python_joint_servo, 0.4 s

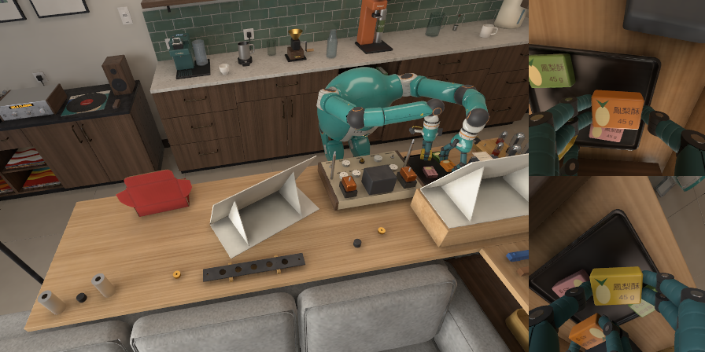R joints 132 34 -71 76 98 -92 -70, 547 69 934, 8 12 -99, -80 61 1, 54, tips 0 -35 145, 12 35 147, -12 35 146. L joints 128 49 -75 61 -76 96 39, 640 117 931, -1 -13 -99, 100 -5 0, 54, tips 0 36 145, 12 -35 147, -12 -35 146. Torso joints 328. Base. Camera 1430 -859 1854, -72 13 -68, 24 97 -7
right.servo_j([2.297, 0.587, -1.236, 1.324, 1.716, -1.607, -1.223])
right.gripper.move(0.054)
right.move_thumb(0.000, -0.035, 0.145)
right.move_index(0.012, 0.035, 0.147)
right.move_middle(-0.012, 0.035, 0.146)
left.servo_j([2.234, 0.855, -1.308, 1.060, -1.321, 1.675, 0.683])
left.gripper.move(0.054)
left.move_thumb(0.000, 0.036, 0.145)
left.move_index(0.012, -0.035, 0.147)
left.move_middle(-0.012, -0.035, 0.146)
torso.move(0.328)
base.move(0.000, 0.000, 0.000)

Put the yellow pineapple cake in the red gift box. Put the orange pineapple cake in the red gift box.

right.servo_j([2.401, 0.775, -1.211, 1.540, 1.822, -1.700, -0.770])
right.gripper.move(0.039)
right.move_thumb(0.000, -0.027, 0.143)
right.move_index(0.012, 0.028, 0.146)
right.move_middle(-0.012, 0.027, 0.145)
left.servo_j([2.320, 0.984, -1.289, 1.260, -1.273, 1.721, 1.117])
left.gripper.move(0.039)
left.move_thumb(0.000, 0.027, 0.144)
left.move_index(0.012, -0.028, 0.146)
left.move_middle(-0.012, -0.029, 0.146)
